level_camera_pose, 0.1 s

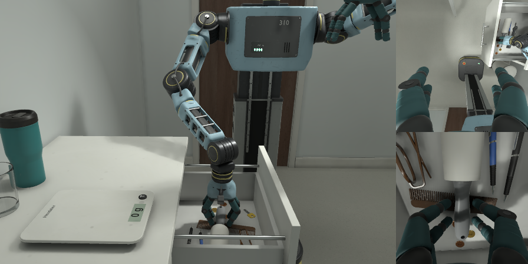R 67 564 784, 0 100 0, -100 0 10, 36, tips 19 -26 131, 19 26 131, -19 26 131, -19 -26 131. L 418 40 845, 0 100 0, -100 0 3, 112, tips 19 66 131, 19 -66 131, -19 -66 131, -19 66 131. Camera 592, 0 34 94, 100 0 0
R517641446500600500400500510036t500500500i500500500m500500500r500500500 L605510461500600500400500503112t500500500i500500500m500500500r500500500

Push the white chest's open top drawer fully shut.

R517635446500600500400500510036t500501500r500499500
